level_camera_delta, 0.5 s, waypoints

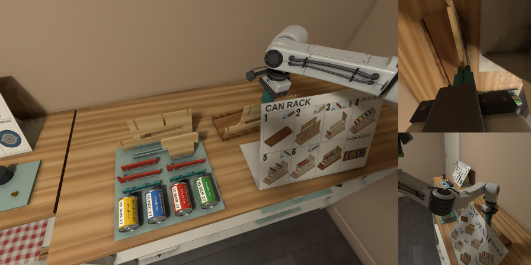R 247 456 491, 1 100 0, 32 0 -95, 6. Base. Camera 606, 0 79 62, 100 0 0

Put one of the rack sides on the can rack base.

R497503498501500498516 B500500500
